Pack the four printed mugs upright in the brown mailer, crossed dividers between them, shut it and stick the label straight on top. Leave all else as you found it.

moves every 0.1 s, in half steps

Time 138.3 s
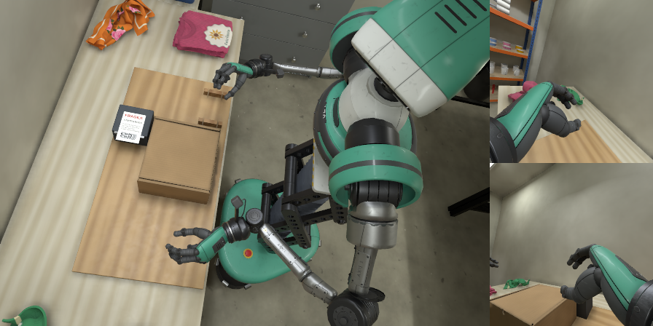C563 R529752439448533422439421507045t515517624i524577626m506577625r490540566l479539559e645734458 L500752310412543519531523592030t515476625i524430626m506431625r490460566l478461560e603714264

hold
R499500498
hold
hold
Lt500501500i499499500
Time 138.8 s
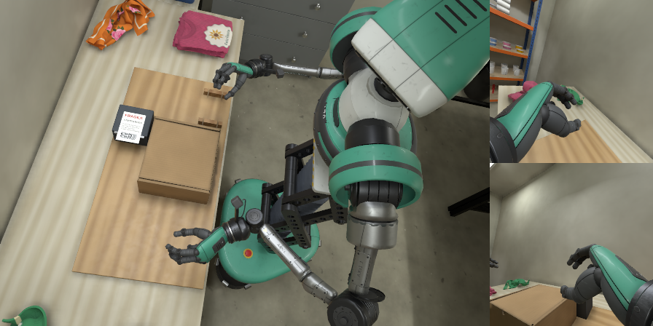C563 R529752439447533422439421508045t515517624i524577626m506577625r490540566l479539559e645734457 L500752310412543519531523592030t515476625i524430626m506431625r490460566l478461560e603714264

Lt500507501i499491502m500508495
Lt500520502i496478502m499518481
Lt500530500i494471499m500524463
Lt501528497i495475496m501516463
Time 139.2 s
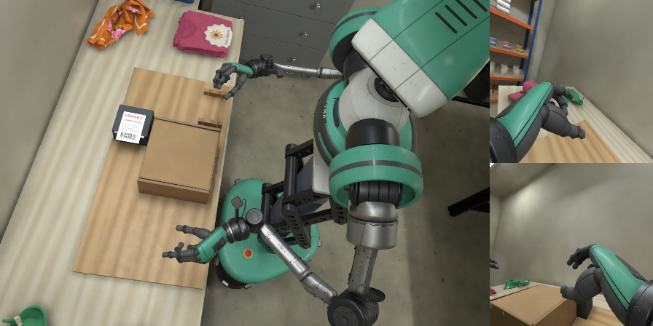C563 R529752438447533422439421508045t515517624i524577626m506577625r490540566l479539559e645734457 L500752310412543519531523592057t515501626i519403627m505455595r490460566l478461560e603714264

Li495487496m501505472
Li497495498m500500488
Lm500500494
hold
hold
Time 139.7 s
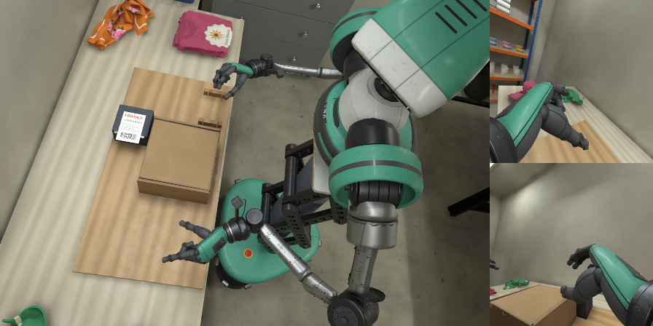C563 R529752438447533422439421508045t515517624i524577626m506577625r490540566l479539559e645734457 L500752310412543519531523592071t515512623i515396624m506457574r490460566l478461560e603714264

hold
hold
R491486496506490498500 L488492524495504497500t500493502i500503501
R479470489513480495500 L475482548491510488500t500487501i500508501
R466454482521472493500 L461466572484518469500t500485501i500512501
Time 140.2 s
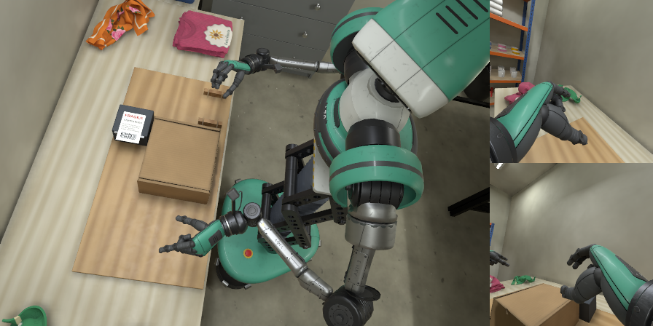C563 R527749437456540419437423497045t515517624i524577626m506577625r490540566l479539559e642733463 L497750316416550521537525590057t516502625i515403626m506457574r490460566l478461560e601716266

R460446475525466491500 L452452585475524451500t500489500i500510500e427516523
R458438467527460491500 L450444585469530438500t500490500e403514532
R460434465527456491500 L450442579470536433500t500495500i500507499e385510544
R452436473527458491500 L454446578472542433500t500495500i500503500e377504559
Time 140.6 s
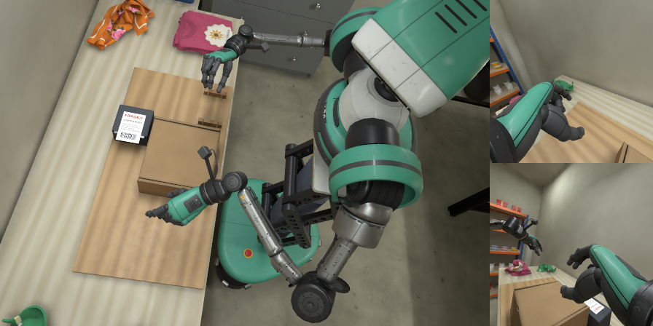C563 R519736430483557420438430464045t515517624i524577626m506577625r490540566l479539559e626725481 L488740334451584523566518573041t516492625i515414626m506457574r490460566l478461560e582720273

R439442489523462494500 L455450580473548437500t500497500i500504500e374490570
R430452508519468495500 L454454584478560446500t499500500i500501500
R427464521515474496500 L452462587485568457500t500495500i500507500m500500499r500500499l501500499
R427474529512480497500 L453474589495576474500t500498500i500503500m500499500r500500501l501500500
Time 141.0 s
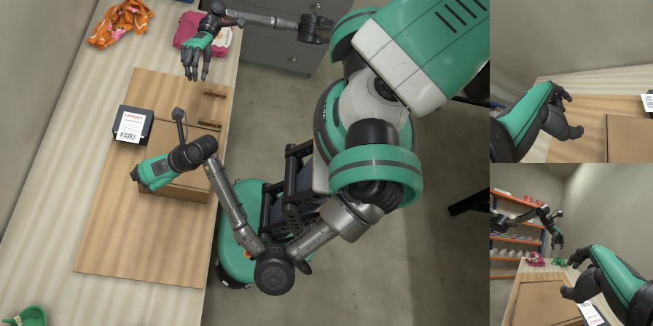C563 R505728432503567426446439442045t515517624i524577626m506577625r490540566l479539559e600718487 L480732352495598521594497535035t515488625i515418626m506457574r490460565l479461559e558716288

R429478535510486497500 L454486586504580493500t500495500i500505500r500500499
R430482539508490498500 L459498581512578513500t500501500i500499500m500500501r500500501
R432486540506494500500 L464508576518574528500
R436490541504496501500 L468518568523568541500
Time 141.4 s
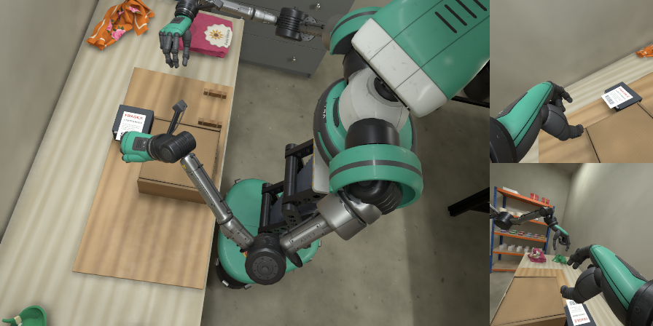C563 R491724441509571430450442436045t515517624i524577626m506577625r490540566l479539559e580712482 L472732370499595530598507480035t515488625i515418626m506456575r490460566l479461559e553714293

R442496540 L469524562525564547500
R455498532502498499500 L472528559523560550500
R467500525 L474528558523556550500
R481498515 L471526557520548546500e487500522
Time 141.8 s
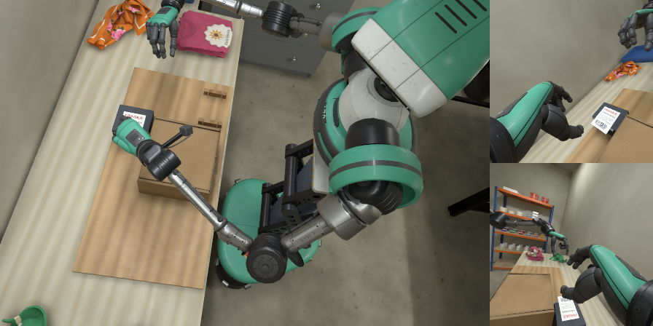C563 R482724447510571430450443434045t515517624i524577626m506577625r490540566l479539559e566704476 L465737384486586549572543445036t515488625i515418626m506456575r490460566l479461560e554717294

L467520556517542541500e477504547
L465518557511536534500
L471512557507528525500
L476504552504518515500
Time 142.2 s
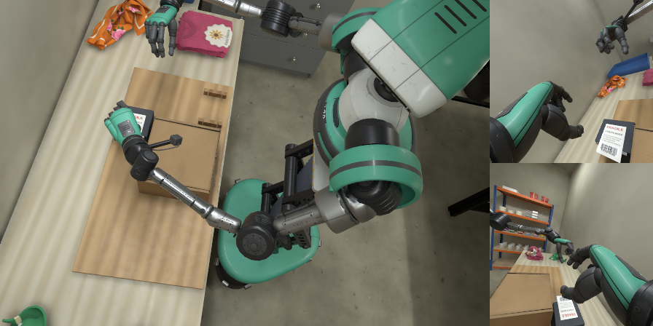C563 R482724448510571431450443434045t515517624i524577626m506577625r490540566l479539559e565703475 L459739397481578559546560435036t515488625i515418626m506456575r490460566l479461560e549718308

L485500531502508508500
hold
hold
hold
